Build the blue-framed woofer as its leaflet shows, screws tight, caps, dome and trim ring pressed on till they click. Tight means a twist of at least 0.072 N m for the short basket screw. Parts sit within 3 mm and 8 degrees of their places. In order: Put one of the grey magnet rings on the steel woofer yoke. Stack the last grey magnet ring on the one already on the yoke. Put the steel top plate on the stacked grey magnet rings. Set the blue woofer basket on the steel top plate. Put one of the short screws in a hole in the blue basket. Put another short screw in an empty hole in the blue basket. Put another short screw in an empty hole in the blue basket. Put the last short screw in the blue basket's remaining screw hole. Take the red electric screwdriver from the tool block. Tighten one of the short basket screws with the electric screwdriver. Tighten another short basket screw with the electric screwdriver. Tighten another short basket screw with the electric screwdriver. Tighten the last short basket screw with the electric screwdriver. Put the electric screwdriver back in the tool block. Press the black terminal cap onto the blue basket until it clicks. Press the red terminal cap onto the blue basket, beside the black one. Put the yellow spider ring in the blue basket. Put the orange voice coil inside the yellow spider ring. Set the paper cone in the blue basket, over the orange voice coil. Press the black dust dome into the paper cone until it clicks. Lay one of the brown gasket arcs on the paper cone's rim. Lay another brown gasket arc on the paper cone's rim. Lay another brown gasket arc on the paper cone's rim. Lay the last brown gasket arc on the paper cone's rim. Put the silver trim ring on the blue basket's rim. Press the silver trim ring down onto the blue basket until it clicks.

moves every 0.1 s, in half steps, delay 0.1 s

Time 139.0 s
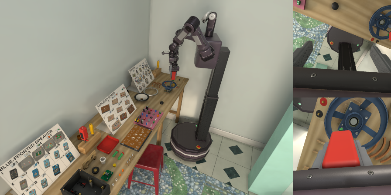C535 R583747715501600500400501492042e599641777 L563693655500600500516500599110e585576597

hold
hold
hold
R497506497500496500500
R496498495500488500500
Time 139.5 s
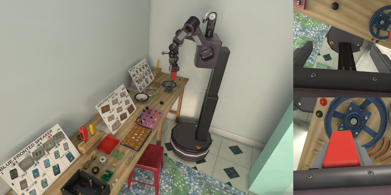C535 R583747715501600500400501492042e599641777 L563693655500600500515500599110e585576597

R496486495
R499472496500500503500
R502446499500516503500
R506424498500532500500
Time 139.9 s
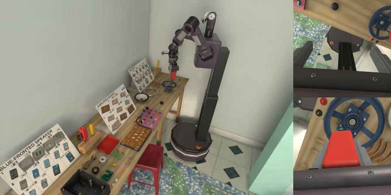C535 R581744715501600501401501488042e598640777 L563693655500600500515500599110e586576597

R503414497500542500500e511456507
R500412497502544499500e508452504
R499410498502540499500e511440504
R497410500500538500500e517430502
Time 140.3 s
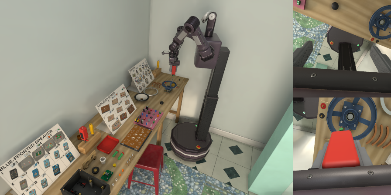C535 R582727715501600500401501516042e602631779 L563693655500600500516500599110e586576597

R492412506500536500500e524418498
R487416513500536500500e530426496
R475420520501538502500e534434498
R463428531501538502500e533450499
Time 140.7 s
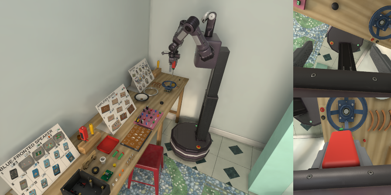C535 R580708717501600500410501544042e608615780 L563693655500600500516500599110e585576597

R452444542500536500500e527460496
R444462552500536500500e519476498
R442474558500536500500
R446482563503536500500
